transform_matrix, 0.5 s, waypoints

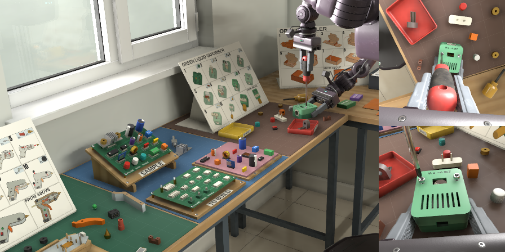R 455 -69 758, 20 87 -45, 97 -23 0, 66. L 439 -32 955, 0 0 -100, 98 -20 0, 31. Base. Camera -827 1508 1478, 75 -56 -36, -62 -78 -6
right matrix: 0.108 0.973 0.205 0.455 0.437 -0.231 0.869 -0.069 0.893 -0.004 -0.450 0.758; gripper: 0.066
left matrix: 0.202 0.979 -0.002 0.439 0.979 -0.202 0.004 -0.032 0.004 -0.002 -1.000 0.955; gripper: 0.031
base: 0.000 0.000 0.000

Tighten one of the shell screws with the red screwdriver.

right matrix: 0.099 0.974 0.204 0.455 0.443 -0.227 0.867 -0.069 0.891 0.004 -0.454 0.757; gripper: 0.056
left matrix: -0.556 0.831 -0.005 0.437 0.831 0.556 0.004 -0.032 0.006 -0.002 -1.000 0.955; gripper: 0.022
base: 0.000 0.000 0.001
